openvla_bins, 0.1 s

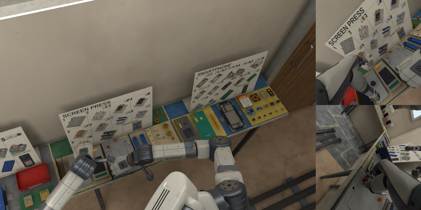R -195 304 1406, -31 20 93, -84 39 -37, 1, tips 16 36 124, 16 58 125, 7 45 62, -10 43 56, -22 42 51. L -291 229 1273, -8 51 86, 24 84 -48, 96, tips 15 12 123, 21 -106 124, 4 -106 125, -13 -107 122, -28 -104 102. Base. Camera 1404, 8 -51 -86

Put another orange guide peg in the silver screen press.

128 128 128 128 128 128 0 127 124 130 128 131 130 128 128 128 128 128 128 128 128 128 128 128 128 128 128 128 255 128 128 128 128 128 128 128 128 128 128 128 128 128 128 128 128 128 128
